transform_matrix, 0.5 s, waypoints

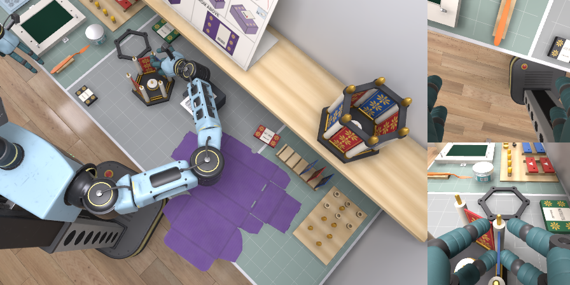R 564 -69 141, 20 82 -53, 97 -24 0, 16, tips 19 -16 131, 19 16 131, -19 7 129, -19 -8 128. L 326 322 190, 0 0 -100, 0 -100 0, 112, tips 19 66 131, 19 -66 131, -19 -66 131, -19 66 131. Base. Camera 121 -524 1154, 25 13 -96, 47 -88 0
right matrix: 0.128 0.971 0.200 0.564 0.514 -0.238 0.824 -0.069 0.848 -0.003 -0.530 0.141; gripper: 0.016; thumb: 0.019 -0.016 0.131; index: 0.019 0.016 0.131; middle: -0.019 0.007 0.129; ring: -0.019 -0.008 0.128
left matrix: 1.000 0.001 -0.001 0.326 0.001 -1.000 0.000 0.322 -0.001 0.000 -1.000 0.190; gripper: 0.112; thumb: 0.019 0.066 0.131; index: 0.019 -0.066 0.131; middle: -0.019 -0.066 0.131; ring: -0.019 0.066 0.131
base: 0.000 0.000 0.000

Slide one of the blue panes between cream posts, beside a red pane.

right matrix: 0.129 0.971 0.200 0.565 0.514 -0.238 0.824 -0.069 0.848 -0.003 -0.530 0.140; thumb: 0.019 -0.017 0.132; index: 0.019 0.017 0.131; middle: -0.019 0.012 0.128; ring: -0.019 -0.012 0.127
left matrix: 1.000 0.001 -0.002 0.326 0.001 -1.000 0.000 0.322 -0.002 0.000 -1.000 0.190
